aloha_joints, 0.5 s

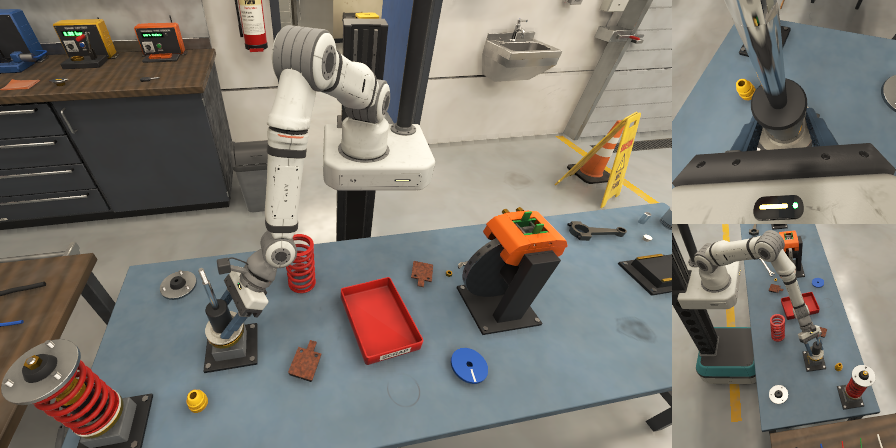R joints 26 55 106 -131 30 -21, 601 -354 855, 37 -60 -71, -85 -52 0, 56. Torso joints 583. Base. Camera 1017 -105 1528, -74 1 -67, 1 100 1
[0.446, 0.964, 1.842, -2.280, 0.531, -0.359, 0.51, 0.583, 0.000, 0.000, 0.000]

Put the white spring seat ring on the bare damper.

[0.445, 0.977, 1.834, -2.283, 0.537, -0.354, 0.71, 0.583, 0.000, 0.000, 0.000]
